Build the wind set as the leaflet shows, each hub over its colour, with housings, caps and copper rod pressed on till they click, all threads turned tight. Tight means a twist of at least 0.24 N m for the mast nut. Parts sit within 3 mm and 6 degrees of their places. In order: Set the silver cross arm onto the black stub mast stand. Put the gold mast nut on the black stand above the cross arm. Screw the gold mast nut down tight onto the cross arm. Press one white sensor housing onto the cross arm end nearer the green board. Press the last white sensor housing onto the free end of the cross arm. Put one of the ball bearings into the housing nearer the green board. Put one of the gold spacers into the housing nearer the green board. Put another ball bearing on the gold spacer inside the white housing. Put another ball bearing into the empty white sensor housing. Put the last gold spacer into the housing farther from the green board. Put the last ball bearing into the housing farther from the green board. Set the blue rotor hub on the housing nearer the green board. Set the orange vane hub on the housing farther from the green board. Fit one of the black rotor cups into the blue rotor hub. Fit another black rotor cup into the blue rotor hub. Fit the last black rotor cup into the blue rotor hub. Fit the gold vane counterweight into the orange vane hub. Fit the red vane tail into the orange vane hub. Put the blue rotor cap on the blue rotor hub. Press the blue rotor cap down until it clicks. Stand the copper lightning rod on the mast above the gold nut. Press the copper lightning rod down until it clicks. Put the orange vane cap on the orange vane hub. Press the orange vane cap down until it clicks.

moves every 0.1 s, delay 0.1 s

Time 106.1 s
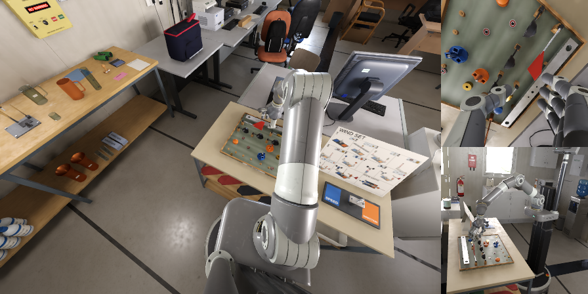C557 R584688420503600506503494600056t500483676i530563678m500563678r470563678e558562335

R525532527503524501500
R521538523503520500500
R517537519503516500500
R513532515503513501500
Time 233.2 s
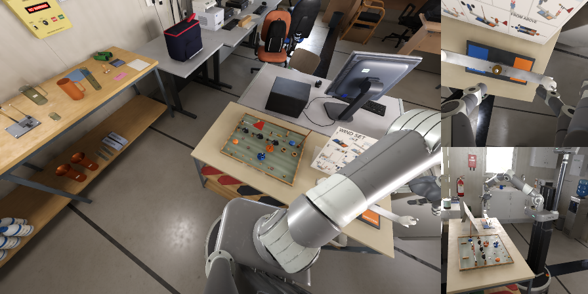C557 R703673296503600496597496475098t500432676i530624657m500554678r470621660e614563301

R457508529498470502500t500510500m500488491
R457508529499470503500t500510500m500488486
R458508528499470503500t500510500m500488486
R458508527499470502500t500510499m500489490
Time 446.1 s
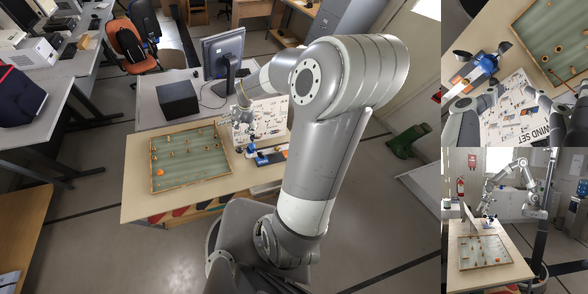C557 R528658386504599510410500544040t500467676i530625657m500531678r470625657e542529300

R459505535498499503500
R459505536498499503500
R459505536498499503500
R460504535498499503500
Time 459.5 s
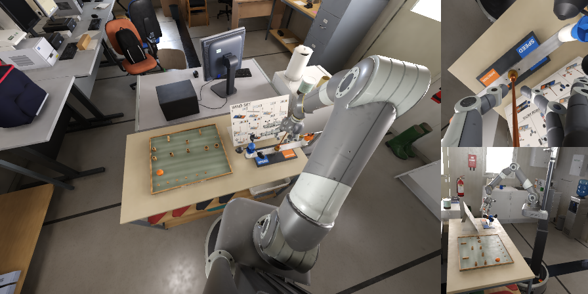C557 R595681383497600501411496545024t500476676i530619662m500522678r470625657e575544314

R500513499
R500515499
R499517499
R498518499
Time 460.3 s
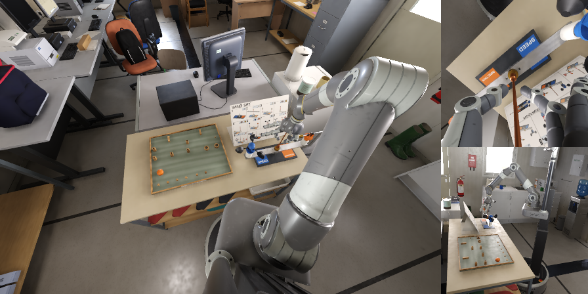C557 R596682384497600503411496545024t500476676i530619662m500522678r470625657e576544316

R498506499
R499499499
R499495499
hold
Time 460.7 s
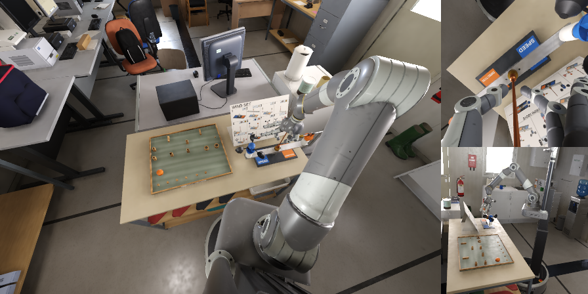C557 R595681383496600502411496545024t500476676i530619662m500522678r470625657e576544314

R500498500
hold
hold
R500494500t500494500m500506500
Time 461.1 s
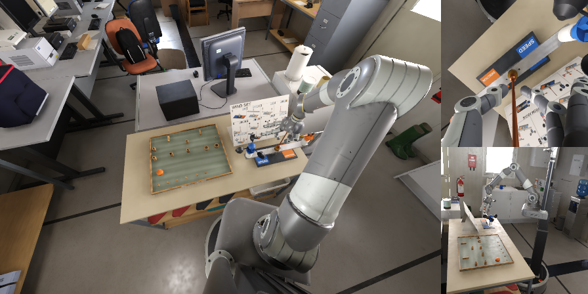C557 R595680383497600501411496545024t500476676i530619662m500522678r470625657e575543314

R500486500t500488500m500512500
R500474500
R500464500t500492500
R500455499e487483482
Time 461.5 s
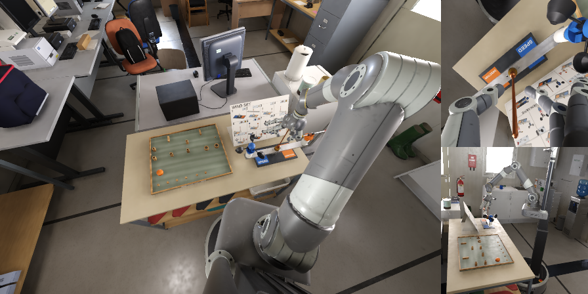C557 R595672383497600502411496545044t500466676i530619662m500533678r470625657e574540311

R499450500
R495449500500501500500
R489452498499503500500
R475462495499506500500
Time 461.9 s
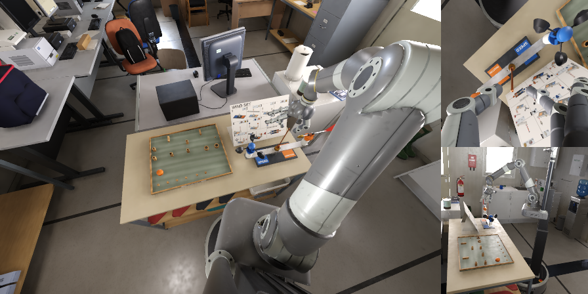C557 R593650383497600502411496546047t500464676i530619662m500534678r470625657e568533301

R461475494499508500500
R453494492499510500500
R451510491499511500500
R452517491499511500500
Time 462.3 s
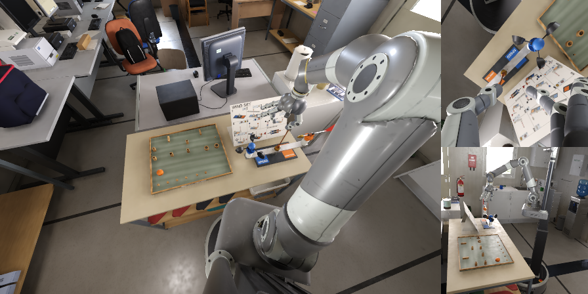C557 R576642379498600502418497557048t500463676i530619662m500534678r470625657e560527294

R452518491499511500500
R451518491500511501500
R451518491500510501500
R452518490500510500500
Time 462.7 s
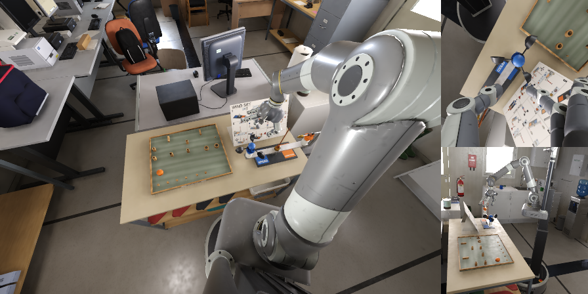C557 R555650375498600501429497570048t500463676i530619662m500534678r470625657e554526293

R452519491500511500500
R452519491500511500500
R452518491500511501500
R451518490500511501500
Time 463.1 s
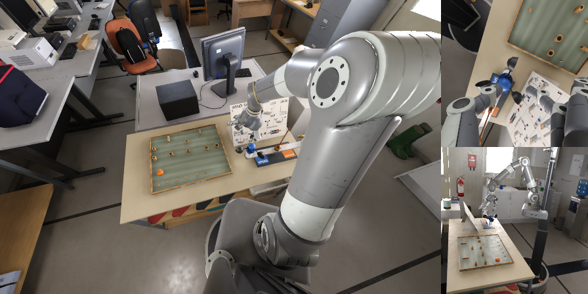C557 R533659371499600501442498581048t500463676i530619662m500534678r470625657e547526295

R452518491500510500500
R452518491500510500500
R452519491500511501500
R452518491500511501500
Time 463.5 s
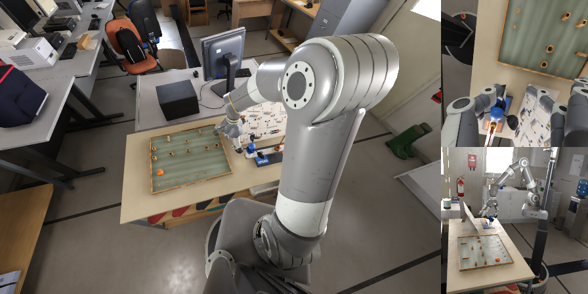C557 R512667367499600501456498590048t500463676i530619662m500534678r470625657e538529299

R452518491500511500500
R452518491500511500500
R452518491500510501500
R452518490500510501500
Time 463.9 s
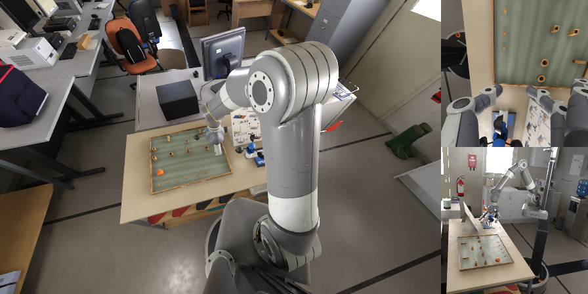C557 R491675363499600501472499596048t500463676i530619662m500534678r470625657e527533303

R452518491500511500500
R452518491500511500500
R452518491501510501500
R452518491501510501500
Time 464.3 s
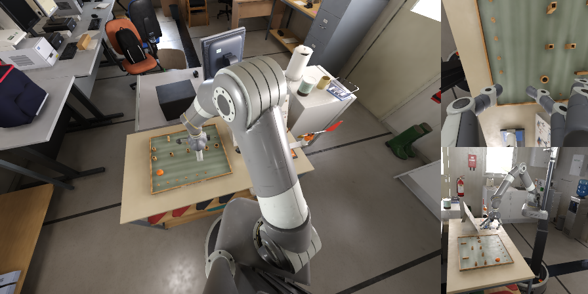C557 R469683359500600501488499599048t500463676i530619662m500534678r470625657e513540306

R452518490500511500500
R452518490500511500500
R452518491500510500500
R452518491501510501500
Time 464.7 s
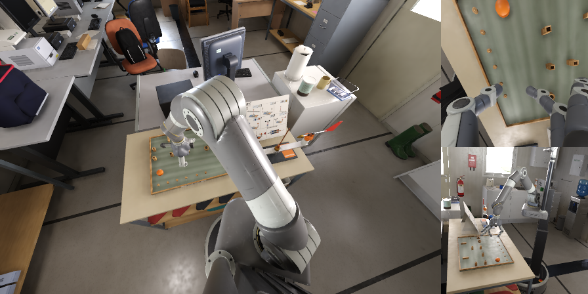C557 R448691355500600500505500600048t500463676i530619662m500534678r470625657e498549307

R452518491501511501500
R452518491500511500500
R452518491500510500500
R452519491501510501500
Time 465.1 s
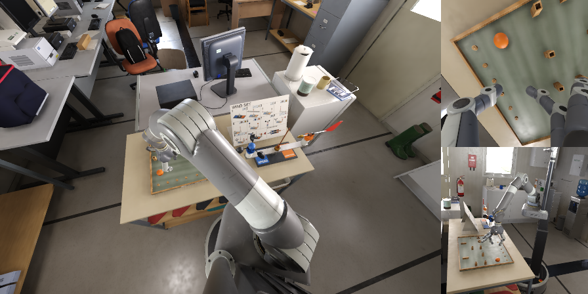C557 R426700351501600500522500598048t500463676i530619662m500534678r470625657e483561305

R454518491501510501500
R459519492501509501500
R467520494501508501500
R478516496500505501500
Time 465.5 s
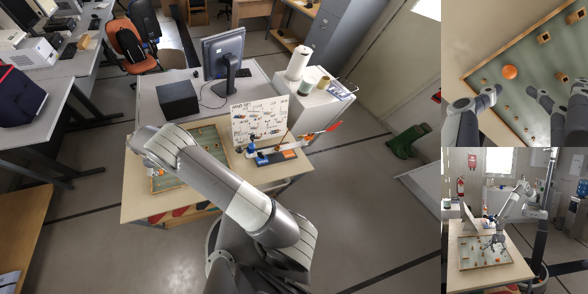C557 R407708347501600501536499593048t500463676i530619662m500534678r470625657e471577301

R487510498500502501500
R495505499
hold
hold
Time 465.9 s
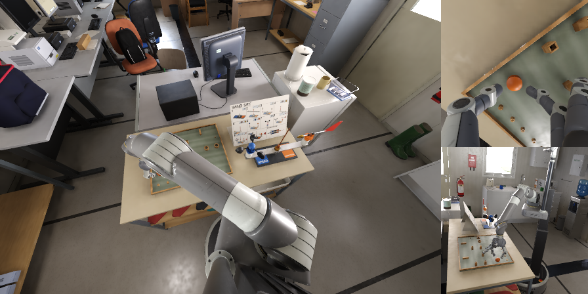C557 R402712346501600501539499592048t500463676i530619662m500534678r470625657e467584300

hold
R501500500500501500500
hold
hold
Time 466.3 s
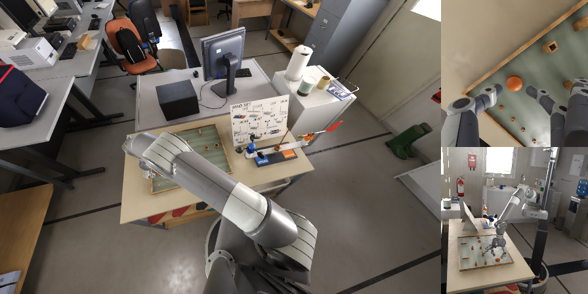C557 R402712346500600501540499592048t500463676i530619662m500534678r470625657e467584300

hold
R501503500
R501508500
R501513500
R501516501
